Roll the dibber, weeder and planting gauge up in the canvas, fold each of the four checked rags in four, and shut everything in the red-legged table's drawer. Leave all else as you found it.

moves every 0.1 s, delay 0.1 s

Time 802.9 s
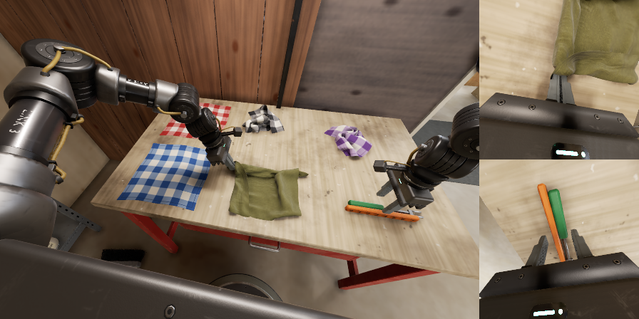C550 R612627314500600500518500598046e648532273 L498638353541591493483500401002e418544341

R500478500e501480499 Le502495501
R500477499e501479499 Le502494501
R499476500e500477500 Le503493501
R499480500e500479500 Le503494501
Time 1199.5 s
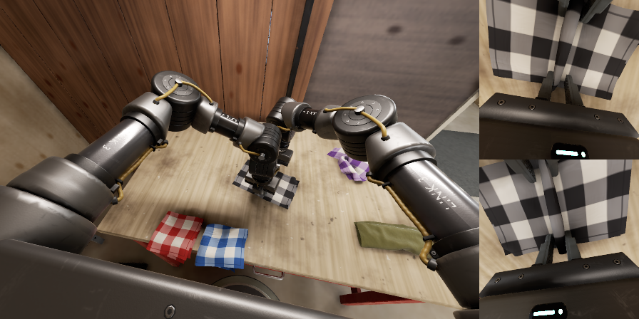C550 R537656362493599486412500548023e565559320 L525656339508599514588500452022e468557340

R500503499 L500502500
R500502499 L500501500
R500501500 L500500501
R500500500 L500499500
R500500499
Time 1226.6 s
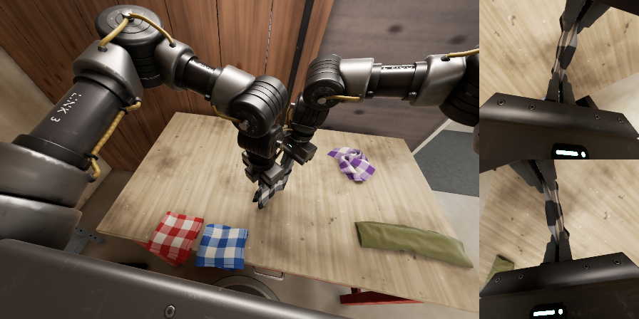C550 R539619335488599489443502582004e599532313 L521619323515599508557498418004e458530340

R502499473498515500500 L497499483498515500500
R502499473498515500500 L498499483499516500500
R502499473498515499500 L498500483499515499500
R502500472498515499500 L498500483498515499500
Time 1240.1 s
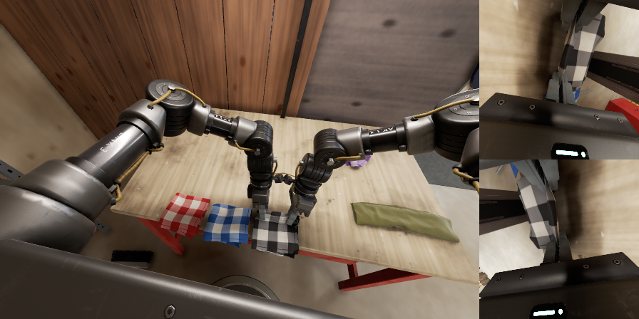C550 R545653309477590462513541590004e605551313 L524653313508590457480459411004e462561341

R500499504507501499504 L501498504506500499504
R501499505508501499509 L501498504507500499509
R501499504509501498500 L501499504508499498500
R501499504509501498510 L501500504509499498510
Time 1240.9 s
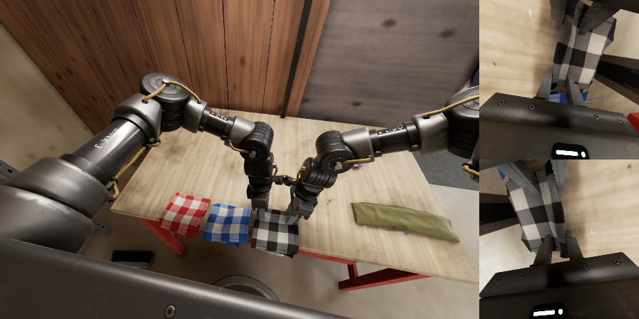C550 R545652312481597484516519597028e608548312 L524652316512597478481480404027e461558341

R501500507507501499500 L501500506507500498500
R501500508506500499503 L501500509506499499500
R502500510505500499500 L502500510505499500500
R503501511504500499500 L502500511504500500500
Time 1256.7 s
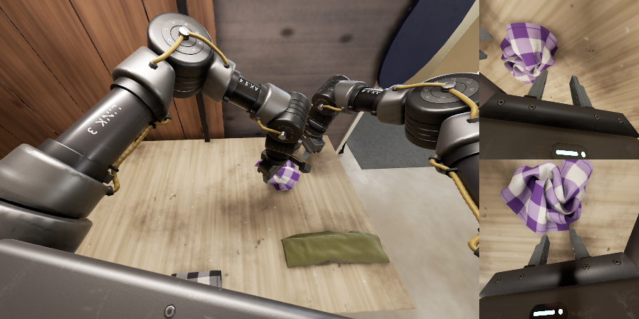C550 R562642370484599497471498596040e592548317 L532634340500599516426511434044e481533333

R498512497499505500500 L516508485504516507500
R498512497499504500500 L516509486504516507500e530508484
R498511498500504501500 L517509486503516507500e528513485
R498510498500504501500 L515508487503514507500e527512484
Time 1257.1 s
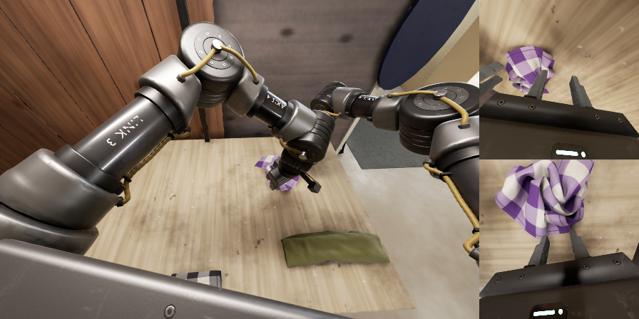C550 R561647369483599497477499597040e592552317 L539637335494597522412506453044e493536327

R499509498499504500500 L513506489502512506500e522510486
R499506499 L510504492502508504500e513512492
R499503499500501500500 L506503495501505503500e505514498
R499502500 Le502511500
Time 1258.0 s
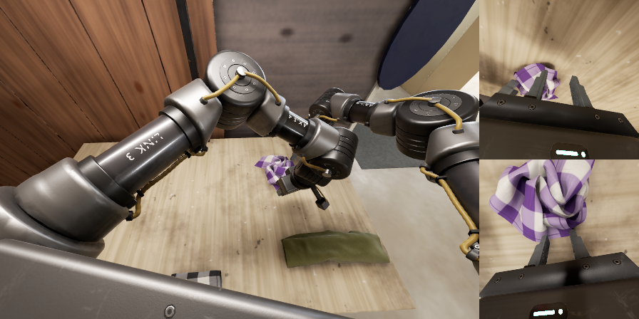C550 R561650369483598497481500598040e592554317 L544639331491596526406500465044e499542323

R500504500
R500506500
R500507501 L500500499
R500508501
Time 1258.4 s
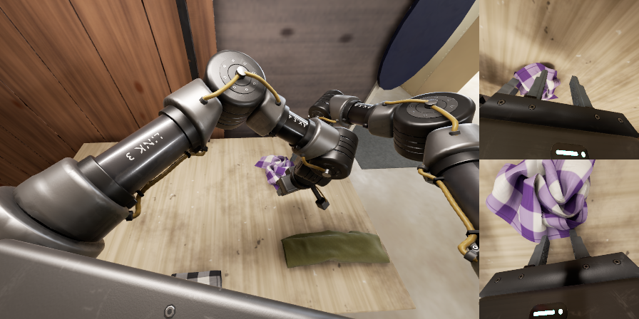C550 R561652369483598497481500598040e591556317 L544639331490596526406500465044e499542323

R500507501500500500497
R500506500
R500505500
R500504500
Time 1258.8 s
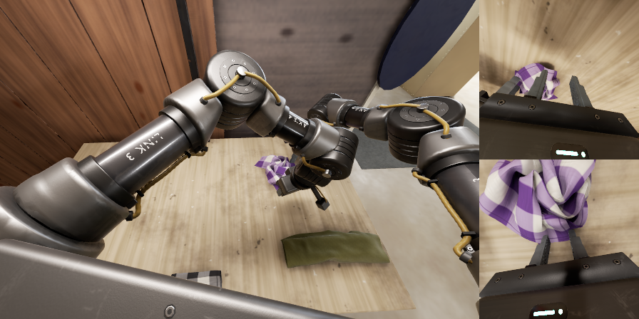C550 R561655369483598497481500598037e590558317 L544639331491596526406500465044e499542323

R499504500
R499505500
hold
R500504500500500500503
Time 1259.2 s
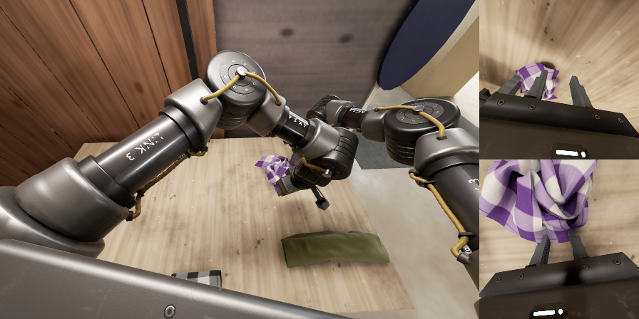C550 R561655369483599497481500598037e590559318 L544639331491596526406500465044e500542323

R500504500500500500497
L500500501
hold
hold
R500504500500500500495
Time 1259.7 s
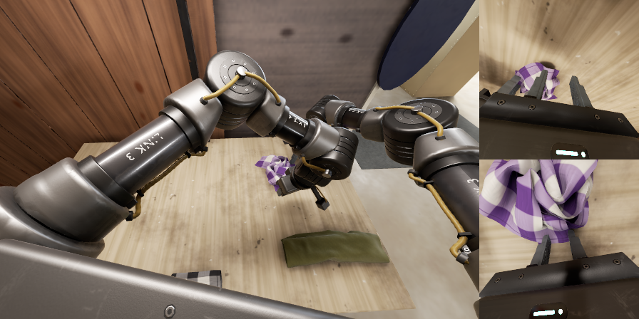C550 R561655369483599496481500598034e589559318 L544639331491596526406500465044e500542323

hold
hold
hold
R500504501501500500495
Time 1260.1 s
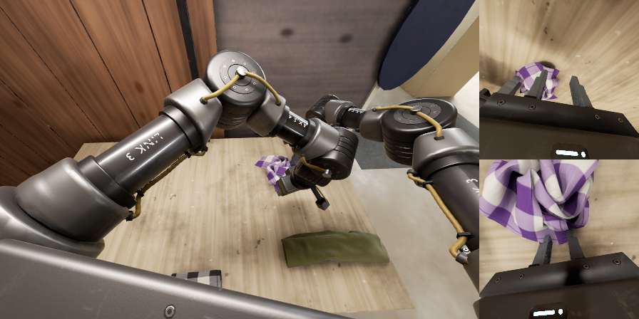C550 R561655369483599496481501598029e589559318 L544639331491596526406500465044e500542323

hold
hold
hold
R500504501501500501495
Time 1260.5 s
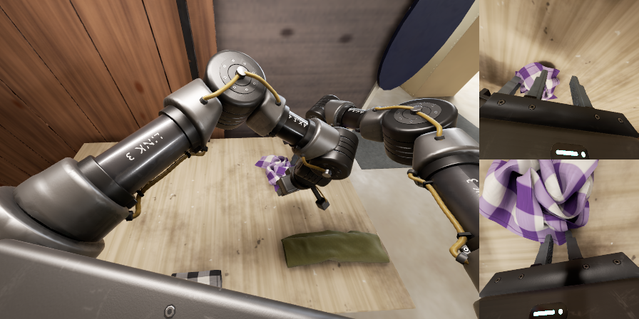C550 R561655369483599496481501598025e589559318 L544639331491596526406500465044e500542323

hold
hold
hold
R500504501500500500495
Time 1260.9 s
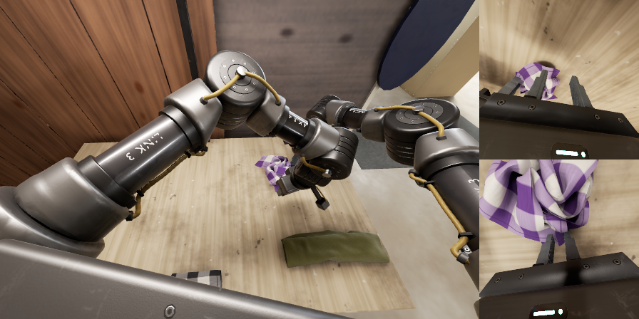C550 R561655369483598497481500598020e590559318 L544639331491596526406500465044e499542323

hold
hold
hold
R500504501501500500492
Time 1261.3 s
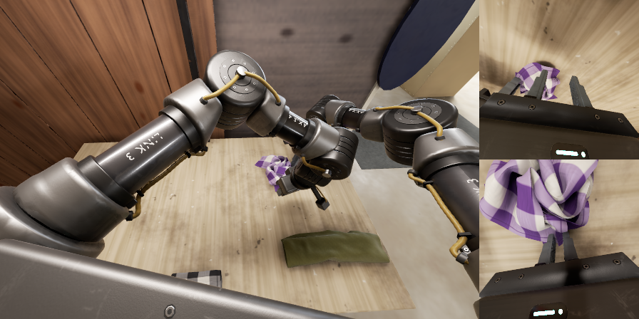C550 R561655369483598496481501598015e589559318 L544639331491596526406500465044e500542323

R500504501501500500492
R500504501501500500495
hold
hold
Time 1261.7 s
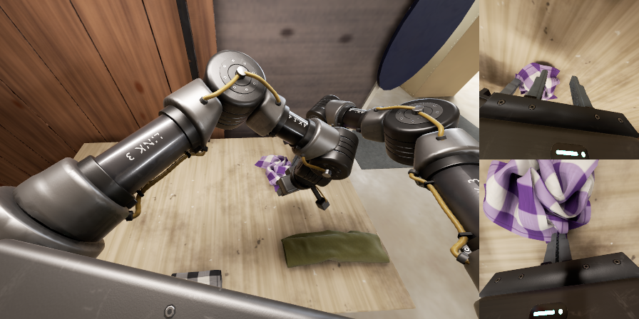C550 R561655369483599497481500598002e590559318 L544639331491596526406500465044e500542323

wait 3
R500504501500500501500 L500502502500501500500
R500503501501499502500 L501504504499502500500
R501502501501497503500 L501507507498504500500
R501501501502495504500 L502509510497505499500
R502500501503494505500 L502511512497506499500
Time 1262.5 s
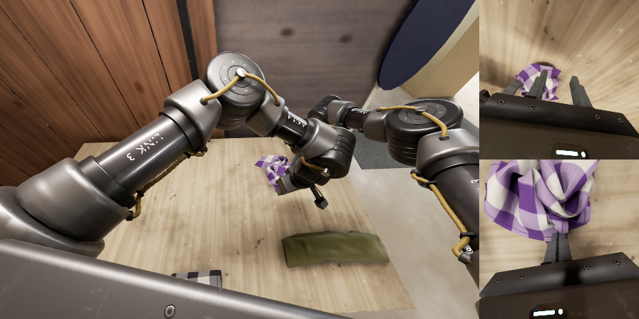C550 R561655369480598497478499598002e592559317 L544641333492597525405500469044e498543324

R502499501503493506500 L502512512497507499497
R503498500503493507500 L502513512497507499500
R502498500503493507500 L503513513496507499500e493512507
R502497500504494506500 L503512512497507499500e494514506
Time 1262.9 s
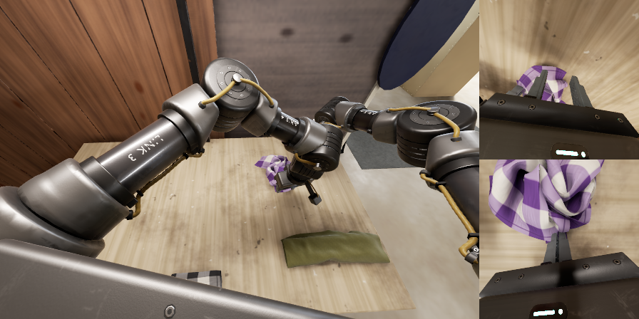C550 R562655369472596498470493595002e598559315 L545646338495598521402500478041e496547326

R501497500503494505500 L502510510498506499500e494515505
R501497500502496503500 L501507507498504499500e494513504
R500498500501497502500 L500504505e497507503
Le499503501
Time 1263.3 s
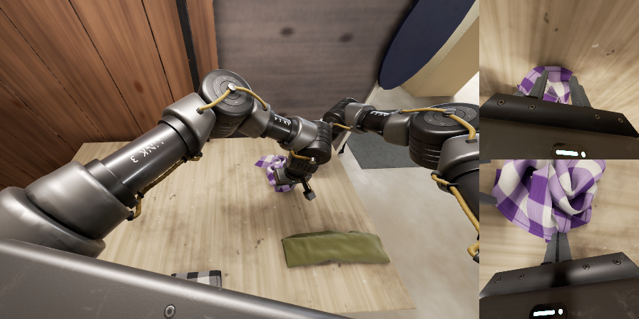C550 R562654369466594500464487592002e601559314 L546650341497598517401500485041e494552327

L500501500500501500500
hold
hold
hold
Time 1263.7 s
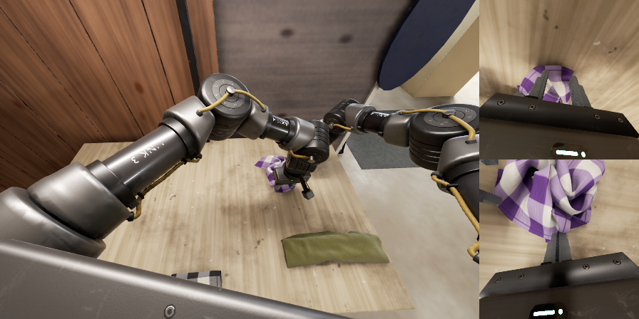C550 R563654369466594500463487592002e601559314 L546651342498599517401500486041e494553327

L500501500
L500502500
L500504499
L500505499
L500506500500501500500
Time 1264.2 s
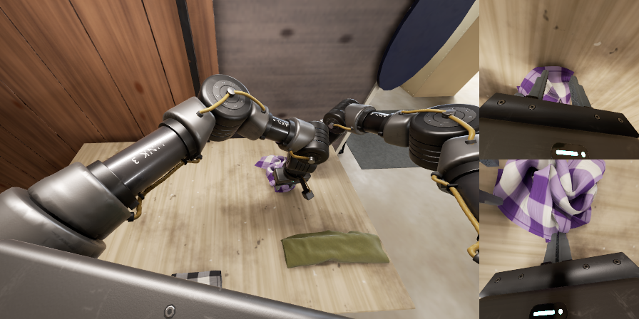C550 R563654369466594500463487592002e601559314 L546652342498599517401500486041e494554327

L500506500
L500506500
L500505500e497510501
L500504500e496509501
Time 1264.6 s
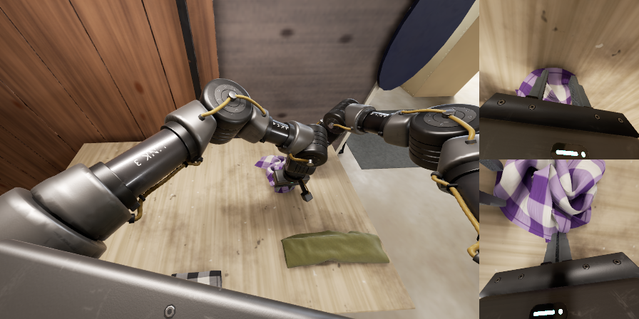C550 R563654369466594500463487592002e601559314 L546654342498599517401500487041e494556327

L499503500e498508501
L500504500500501500500
L500505500
L500503500
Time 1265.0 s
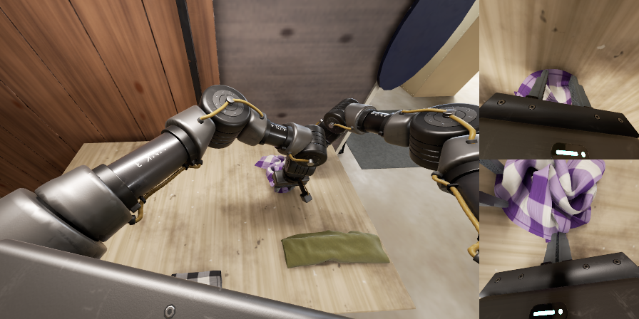C550 R563654369466594500463487592002e601559314 L546656342498599517401500488041e494559327

hold
L500503500500500500495
hold
hold
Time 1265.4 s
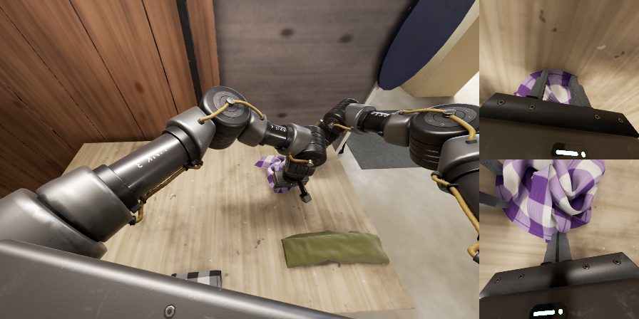C550 R563654369466594500463487592002e601559314 L546656342498598517401500488036e494559327

hold
L500502499500500500495
hold
hold
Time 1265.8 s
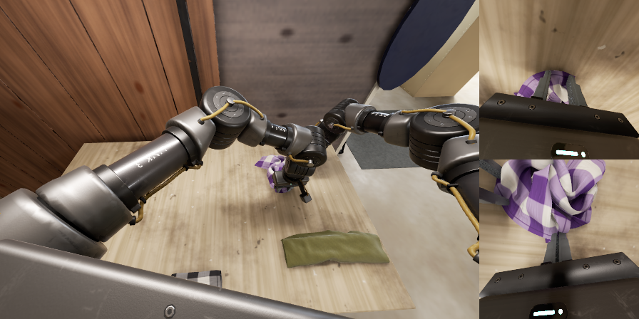C550 R563654369466594500463487592002e601559314 L546656342498598517401500488031e494559327

hold
L500503500500500500495
hold
hold
hold
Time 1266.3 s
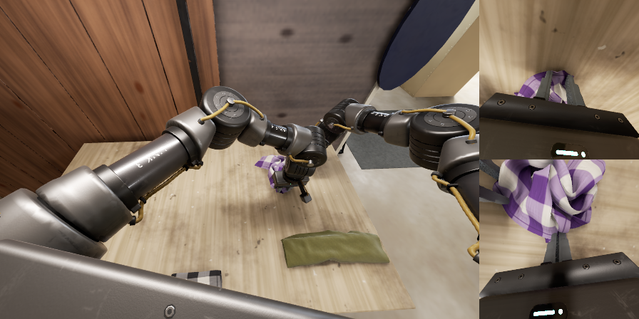C550 R563654369466594500463487592002e601559314 L546656342498598517401500488026e494559327

L499503500500500500495
hold
hold
hold
L499503500500500500496
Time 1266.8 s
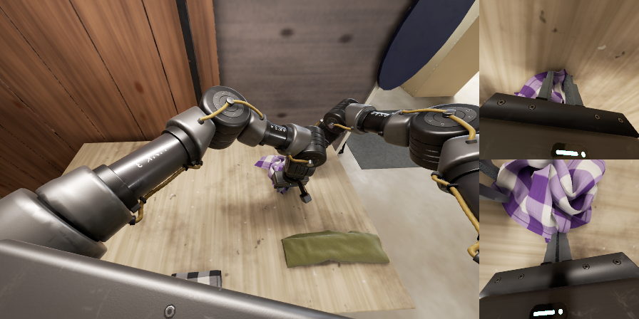C550 R563654369466594500463487592002e601559314 L546656342498598518401500488022e494559327

hold
hold
hold
L499503500499499500494
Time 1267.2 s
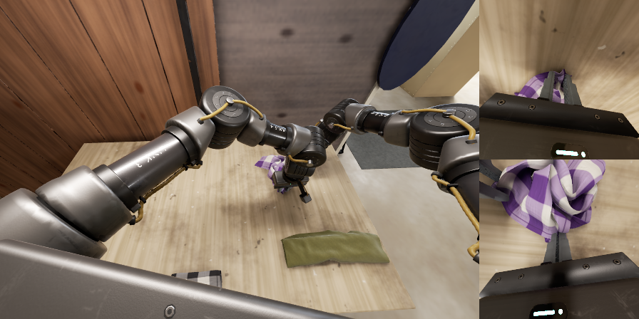C550 R563654369466594500463487592002e601559314 L546656342499598518401501488018e494559327

hold
L499503500500500501500
hold
L500503500500500500494
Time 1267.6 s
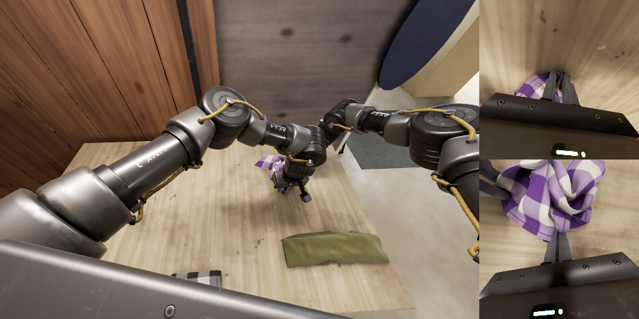C550 R563654369466594500463487592002e601559314 L546656342498598517401500488013e494559327

L500503500500500500494
L499503500
hold
hold
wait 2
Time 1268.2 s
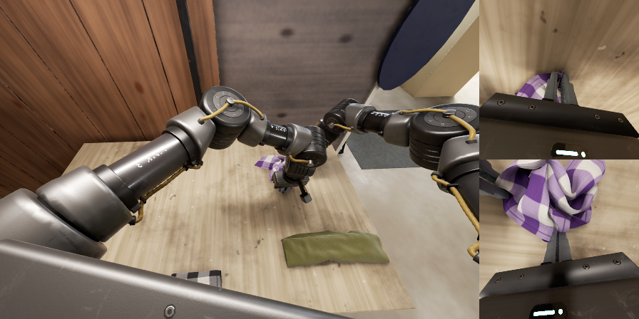C550 R563654369466594500463487592002e601559314 L546656342498598518401500488009e494559327

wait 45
R500499501 L499502500
R500498501500501500500 L498500500499500500500
R501495500500502500500 L497497501499501499500
R501493500500503500500 L496494502499501498500
R501491500500503500500 L496489502499501497495
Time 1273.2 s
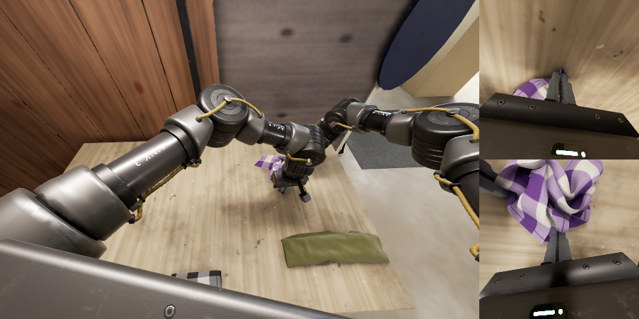C550 R563652369466594501466487593002e602558313 L545654342500599517401502489004e491558329

R501490500499503499500 L497487502499501497500
R501489499499504499500 L496487502499502497500
R500489499499505499500 L496487502499502497500
R501487499499506499500 L494485504499502497500
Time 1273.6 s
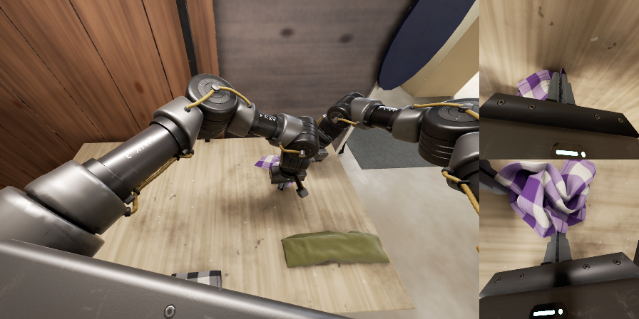C550 R563648369467594501471488595002e604555313 L544649343505599515401506491002e486554332

R501485498498508499500 L492483505499503497500
R500482498497511500500 L488481507499504497500
R498481496496513500500 L486479508499504497500
R498479496496514499500 L485478509499505497500
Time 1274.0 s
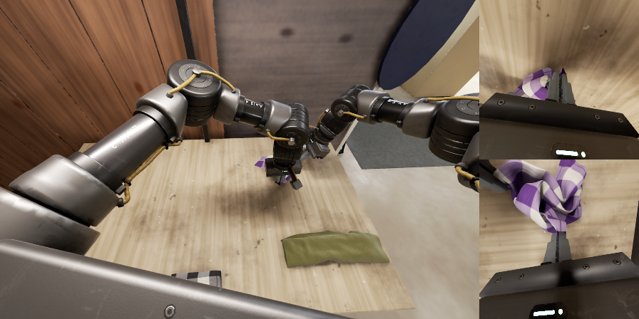C550 R563641368468595503485492599002e607551312 L539641346509599514401510496002e477548336

R498479496496514499500 L485477509500505497500
R498478496496515499500 L485477509500505497500
R499478495496515499500 L484478509500505497500
R499478495496515499500 L484477509499505497500
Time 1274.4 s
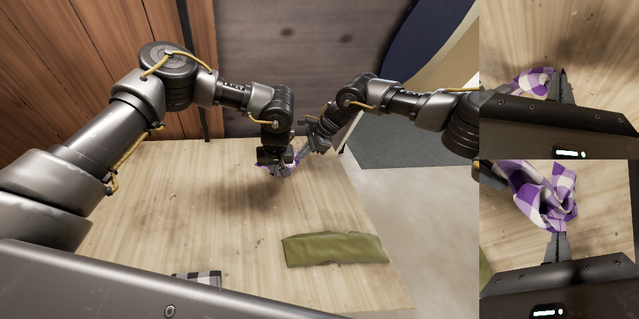C550 R563632366470595504506498600002e610547310 L533632350515598513401514503002e466542340

R498478495496515500500 L485477509500505497500
R497477495496515500500 L485476509500505497500
R497475494496515500500 L486474508500505497500e476480501
R495474493496515500500e502484497 L486473507501505498500
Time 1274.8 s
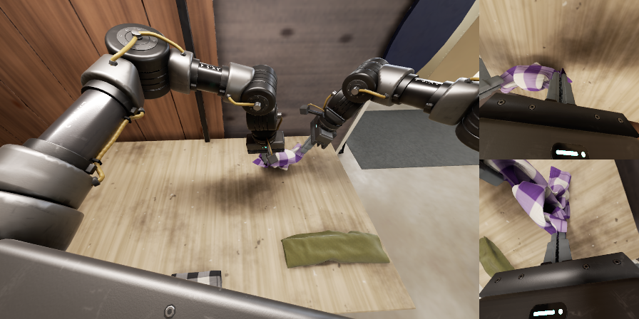C550 R562622364472596505527503596002e612542309 L527622353520597512402519510002e455535341

R493471492495515500500 L487471506501504499500
R491469491495515500500 L488469506502504499500
R490468491495515500500e499480497 L488468506502505499500
R491468491494515500500e496475497 L487468505502505500500
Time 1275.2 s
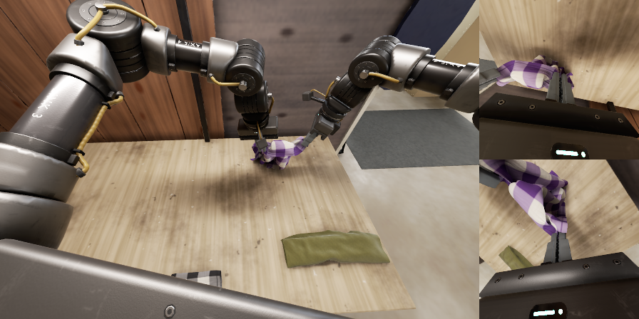C550 R558610361473596505548509587002e612535308 L522609356522597513403520516002e448526340

R491469490494515500500e495472496 L488469505502505500500
R491469490495516500500e496471494 L488468505502505500500
R491468490495516501500e496471493 L488468505502505499500
R491468491495515501500e494472493 L488468505501504499500
